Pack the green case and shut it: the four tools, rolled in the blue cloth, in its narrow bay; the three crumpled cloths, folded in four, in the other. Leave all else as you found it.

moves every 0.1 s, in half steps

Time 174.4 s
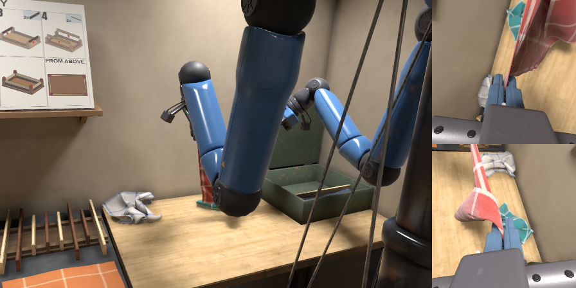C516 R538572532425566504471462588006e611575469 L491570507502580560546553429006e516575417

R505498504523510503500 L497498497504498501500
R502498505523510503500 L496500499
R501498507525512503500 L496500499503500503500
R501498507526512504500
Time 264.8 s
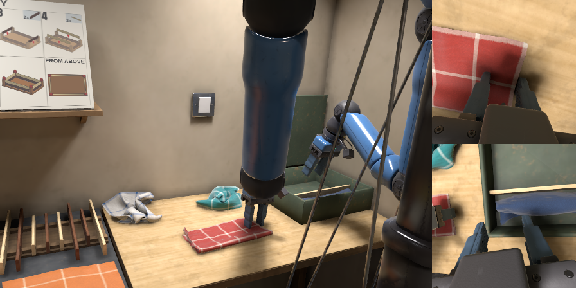C516 R586602530472593524582510556052e622578445 L539641508494600496585507552039e530571432

L494500498
L495498496500500500494
L495500496
L495500496497500501495
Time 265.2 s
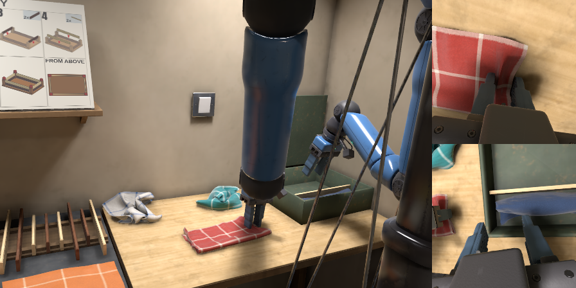C516 R586602530472593524582510556052e622578445 L537641507493600496585508552027e530572431

L495500496
L494500498499500502494
L494500498
L493500495500500500491
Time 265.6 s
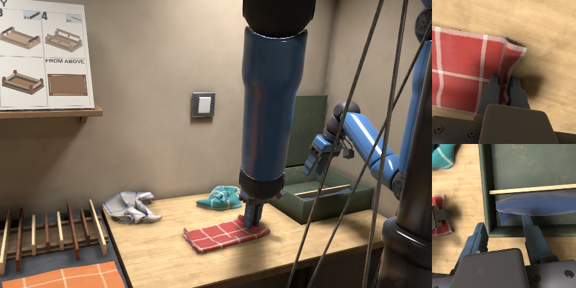C516 R586602530472593524582510556052e622578445 L536641507492600495585509552017e530572431

L491500494499500502500
L493500495
hold
hold
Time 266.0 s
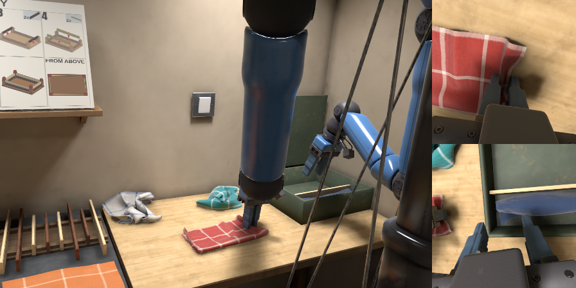C516 R586602530472593524582510556052e622578445 L535641506491599495585510552015e530572430

hold
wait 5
L496490499501500498500
L495478496502500494500
L491468494505500493500
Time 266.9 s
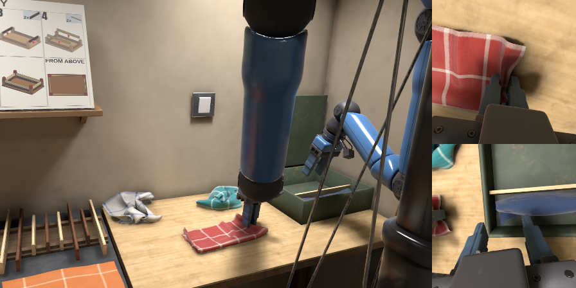C516 R586602530472593524582510556052e622578445 L535639505493600496585508552015e529573429

L488462493506500491500
L483462489506500490500
L479464487507500488500
L475468486507500488500
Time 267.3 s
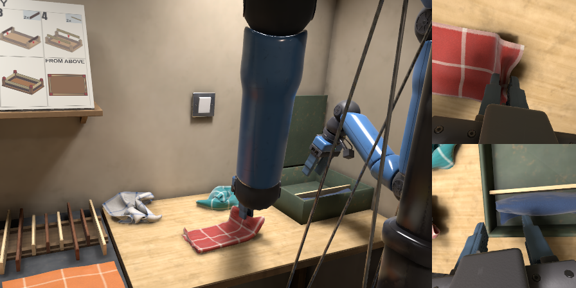C516 R586602530472593524582510556052e622578445 L531630503501600501585499553012e526575423

L474472483507500488494
L471478482507500488494
L469482481507500488494
L469484481508500486500
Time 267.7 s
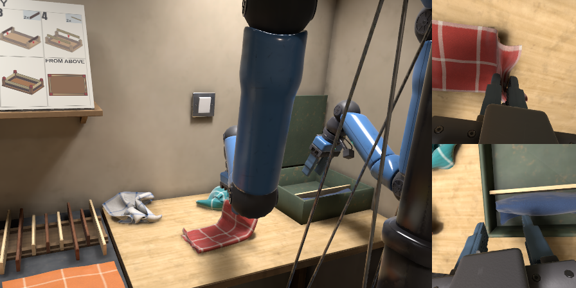C516 R586602530472593524582510556052e622578445 L524625499511599507584487552011e524576416

L467486480508500486500
L465490480508500486500
L466496478508500486500
L465500480510500487500
